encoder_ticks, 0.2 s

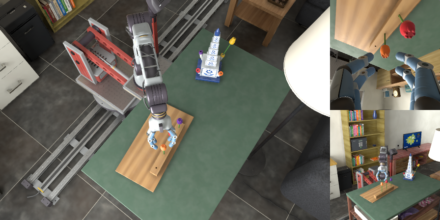R joints 41 5 85 -2 61 -85, 736 -386 1024, 34 -34 -88, 71 70 0, 47, tips 19 -31 147, 18 31 146, -18 32 147, -18 -31 147. Torso joints 108. Base. Camera 973 -659 2158, -26 32 -91, 81 59 -2
2518,2109,3013,2025,2743,1077,47,19,-31,147,18,31,146,-18,32,147,-18,-31,147,108,0,0,2048

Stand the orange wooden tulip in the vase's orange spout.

2519,2120,3038,2027,2701,1077,37,19,-26,147,18,26,146,-18,27,147,-18,-26,147,108,0,0,2048
